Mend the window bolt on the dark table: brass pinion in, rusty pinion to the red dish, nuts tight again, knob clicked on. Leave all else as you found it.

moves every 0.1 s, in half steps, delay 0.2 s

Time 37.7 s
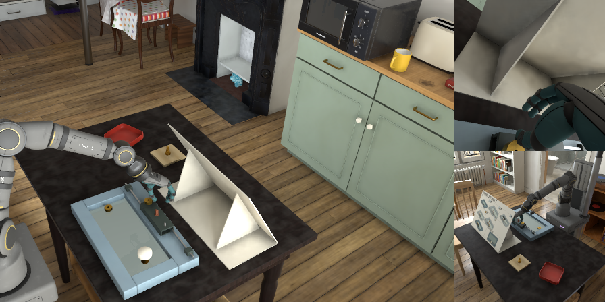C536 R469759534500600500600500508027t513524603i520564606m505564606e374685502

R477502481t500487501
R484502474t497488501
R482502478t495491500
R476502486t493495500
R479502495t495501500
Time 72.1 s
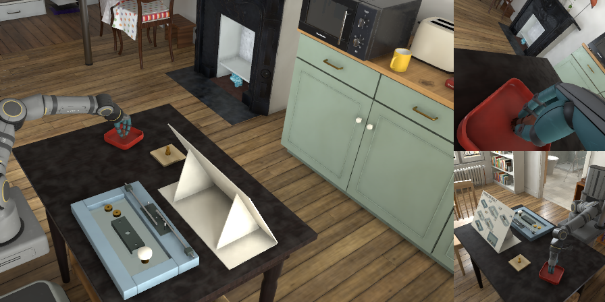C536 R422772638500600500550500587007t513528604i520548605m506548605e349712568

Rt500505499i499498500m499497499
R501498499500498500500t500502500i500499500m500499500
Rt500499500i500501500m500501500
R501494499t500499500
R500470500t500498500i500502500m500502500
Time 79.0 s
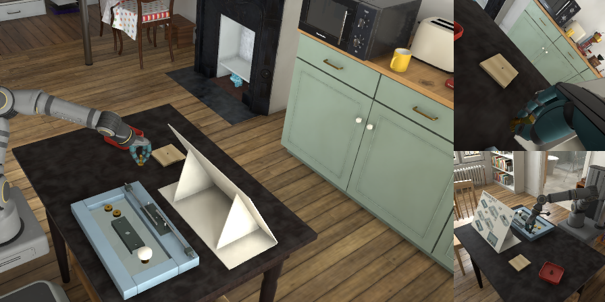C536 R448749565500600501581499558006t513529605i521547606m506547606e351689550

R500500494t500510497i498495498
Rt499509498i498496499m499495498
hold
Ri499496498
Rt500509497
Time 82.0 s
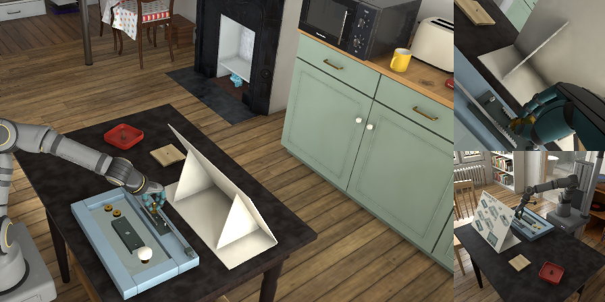C536 R468757519504600496580499560006t513528605i520548605m506547606e372689509

R503524500i499494498
R501520499t500510497i499495498m500494497
R500514500t500508497m500495498
hold
hold
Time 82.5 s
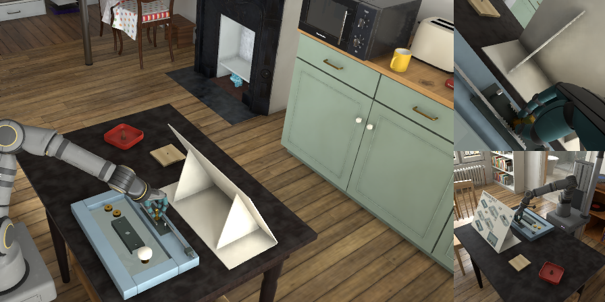C536 R469763520505600496579499561006t513529605i520548605m505547606e374690509

R501500499t500510498
Rt500511497
Rt500509498i499496499m500496498
Rt500503499i500499500m500498500
R501500499500498500500t500499500i500501500m500501500
Rt500498500m500501500
R500496500t500498499i500502499m500502499
R500474500t500497500i500502500m500503500
R497452497t500495500i500507500m500508500
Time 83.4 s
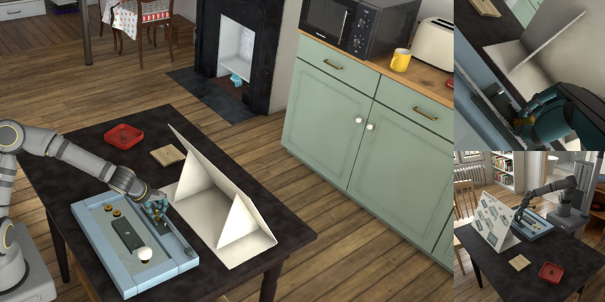C536 R469763519505600496579499562009t513527605i521549606m505548606e374690509

R477450481501502501500t500490500i500512500m500513500e465486489
R453468461503506503500t500485500i499515500m500516499e451482480
R429496443505508506500t500482500i499517500m500517499e440480473
R419514436505508506500t500484500i500515500m500515500e439482472
R423522440504506507500t500491500i500510500m500510500e446490479
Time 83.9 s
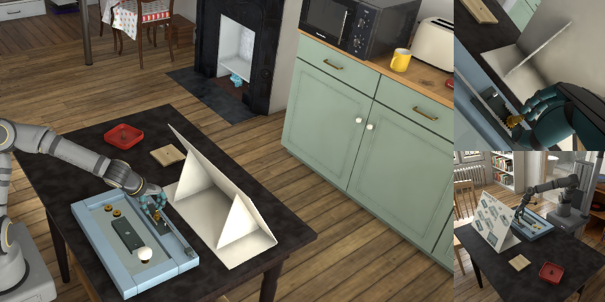C536 R463755515504600497580498560036t513515605i520563605m505563605e366686506

R437520449504504507500e457496488
R462514467e475502496
R484508485500502503500e489502500
hold
hold
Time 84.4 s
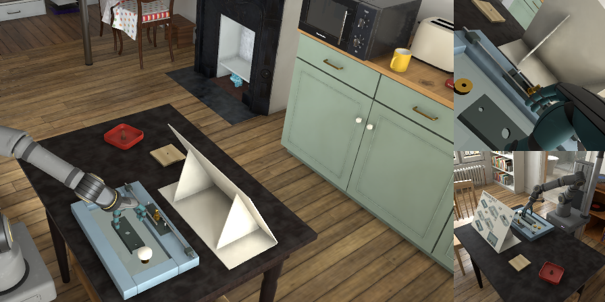C536 R448759505501600501582499557060t513503605i520575606m505576605e357685503

hold
R501524499
R500548497500498500500
R500560497e535484479
R501552499500498500500e533486483
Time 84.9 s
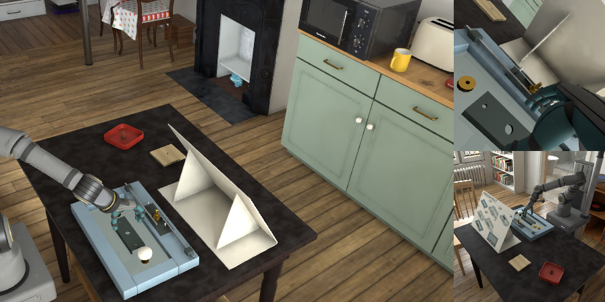C536 R448762504500600500583500556060t513503605i520575606m505576605e359684501

R500534500
hold
hold
hold
Rt500502500i500498500m500497500
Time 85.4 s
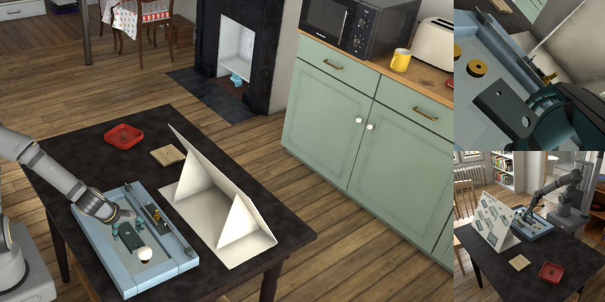C536 R448770504500600500582500557060t513503605i520575606m505576605e363682499

Rt500504500i500496500m500495500
Ri500496500m500495500
Rt500504500i500496500m500495500
Rt500504500i500496500m500495500
Ri500496500m500495500
Rt500504500i500495500m500499500
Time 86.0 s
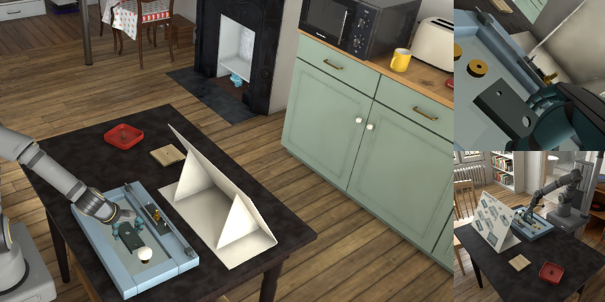C536 R448770504500600500582500557051t513507605i520571605m505570605e363682499

Rt500504500i500495500
Rt500504500i500500499m500501500
Rt500499500i500499500m500499500
Rt500507499i499495499m500495499
Rt501516497i499490499m500491498
R501496499t501522495i499488498m500489497
R501474499t501521496
R503448500t501522495i499487498m500488497
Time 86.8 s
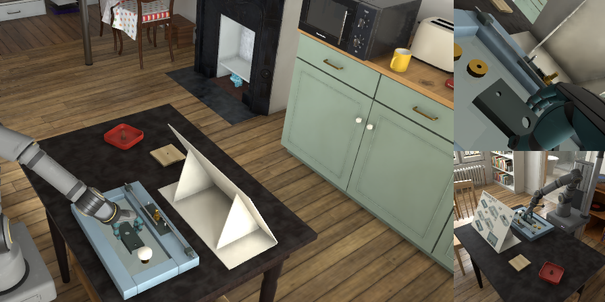C536 R448770504500600500582500557041t513513604i520566605m505566605e363682499

R504424502e461518522
R510414505e468520524
R532430523e499510517
R558456542e538500509
R577480557501502501500e563500510
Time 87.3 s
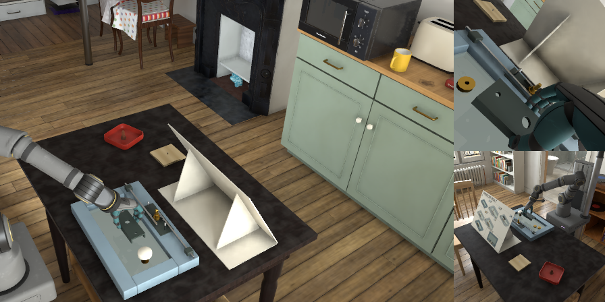C536 R450755506500600500582500557040t512512604i520565605m506566605e357685503

R581494561e570510517
R574498557
R560500545
R537500528
R516500512
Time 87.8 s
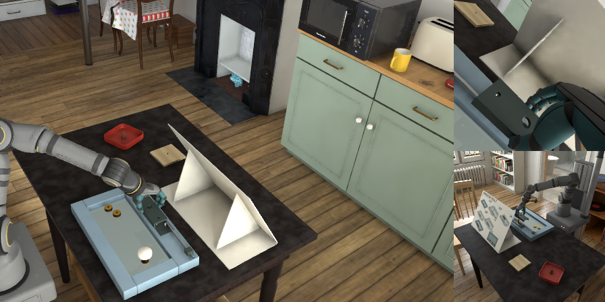C536 R467753518499600500582501557040t512512604i520565605m506566605e372687506

hold
Rt503523495
hold
R501500499
R501516499500502500500
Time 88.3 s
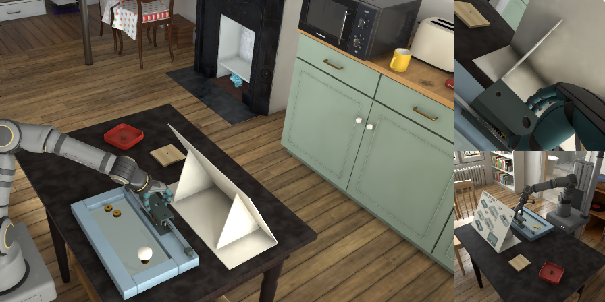C536 R469754520499600500582500557040t513512604i520565605m506565605e373688507

R500532500
R501536501
R500528500
R501520499
R500518500
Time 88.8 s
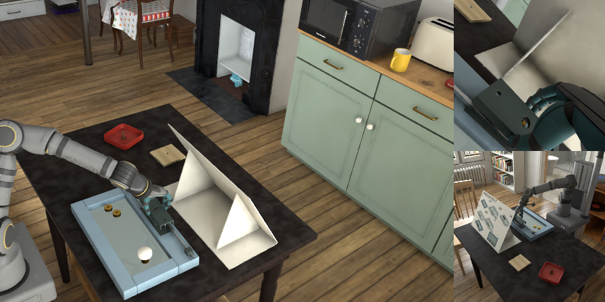C536 R469760520499600500583500556040t514512604i520565605m506565605e375689508

R501518499
R500520500
R500514497
hold
hold
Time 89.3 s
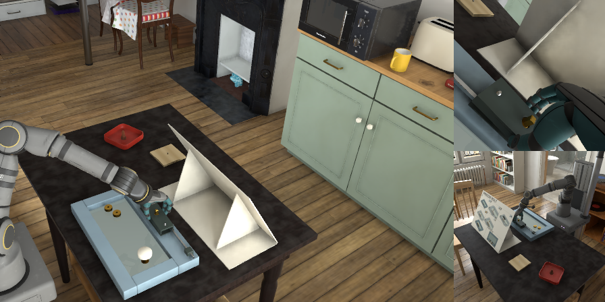C536 R469764520500600500583500556040t514512604i520565605m506565605e376689508

R503500500
R504500502
R500500503
R497500503
R496500498
R497500494
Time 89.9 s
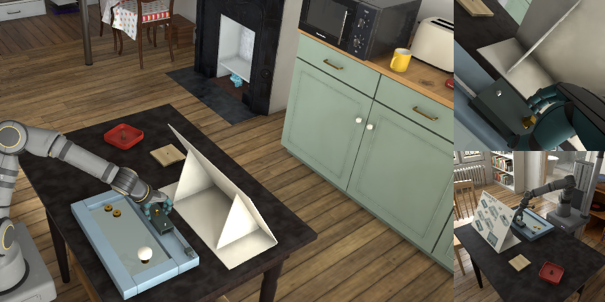C536 R469764520500600500583500556040t513512604i520565605m506565605e376689508

R500498494
R504498496
R507498499
R506498503
R501498501
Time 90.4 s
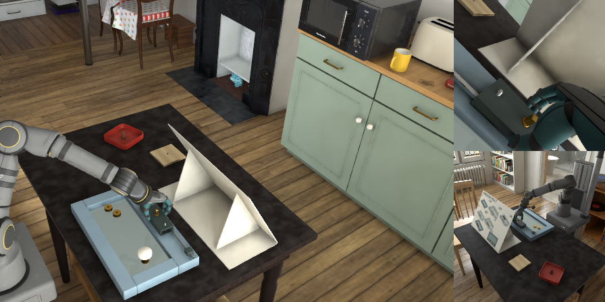C536 R469764519499600500583500556040t513512604i520565605m506565605e376689508

R497500500
hold
hold
hold
R501500499t501517497i499491499m499492498
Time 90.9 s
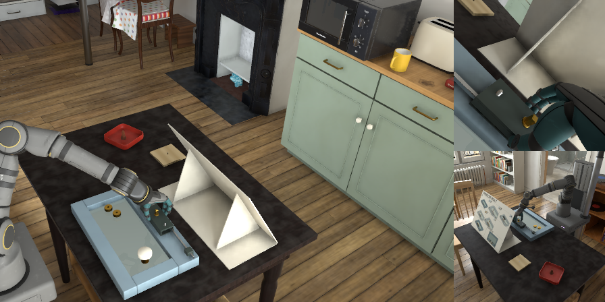C536 R469764520500600500583500556041t513512605i520565605m505565605e376689508

Rt500506500i500497500m500497500
Rt500499500i500501500m500501500
R501496499500498500500t500499500i500501500m500501500
R501474499t500499500i500502500m500502500
R497450500500500500500t500498500i500502500m500502500
R477444505t500495500i500505500m500505500
R453454508500502500500i500505500m500505500e441488492
R424484512t500497500e421490491
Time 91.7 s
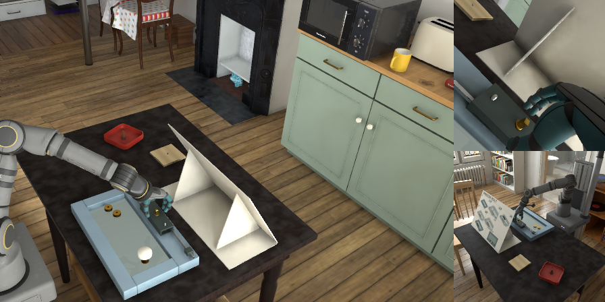C536 R468758520500600500583500556048t513508605i520569605m506569605e373688507

R404510517e407496490
R393528520e400504489
R393530520t499501500e398514490
R404528517500498500500e408520489
R423522514
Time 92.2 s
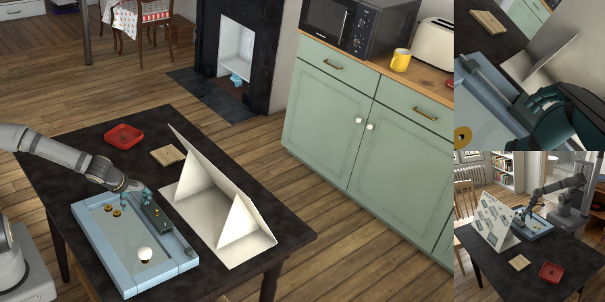C536 R447759524500600500583500556054t513505605i520572605m506572605e352687505

R453514508
hold
hold
hold
hold
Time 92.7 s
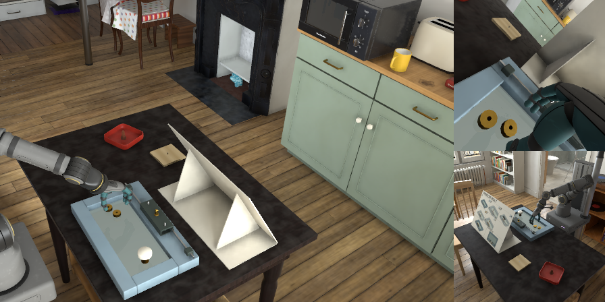C536 R436762526500600500583500556053t512506605i520572605m506572605e342690503

R501520499t500504500i500495500m500495500
R500540500
R500550500499500501500t500504500m500495500
R501544501t500504500i500495500m500495500e522492504
R503528500t500504500m500496500
Rt500504500
